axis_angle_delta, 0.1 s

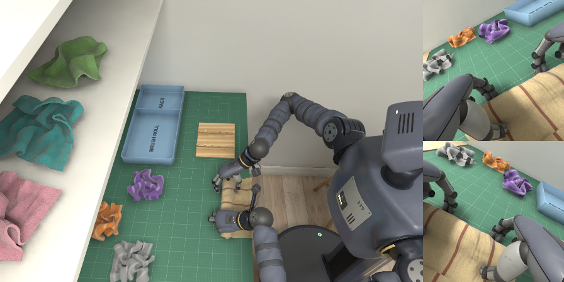R 443 -230 797, 6 26 -96, 99 -13 2, 53, tips 15 13 124, 24 81 125, 7 81 126, -10 40 66, -21 39 59. L 470 -104 797, -4 -26 -96, -97 24 -3, 53, tips 15 -13 125, 24 -81 125, 6 -81 125, -10 -40 66, -22 -39 60. Base. Camera 581 355 1840, -8 -62 -78, -99 12 0

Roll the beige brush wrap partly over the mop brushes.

right position: 0.0 0.0 0.0; gripper: 4.7; thumb: 0.0 0.2 0.0; index: 0.0 -0.2 0.0; middle: 0.0 -0.2 0.0; ring: 0.0 0.0 0.1; little: 0.0 0.0 0.1
left position: 0.0 0.0 0.0; gripper: 4.8; thumb: 0.0 -0.2 0.0; index: 0.0 0.2 0.0; middle: 0.0 0.2 0.0; ring: 0.0 0.0 -0.1; little: 0.1 0.0 0.0
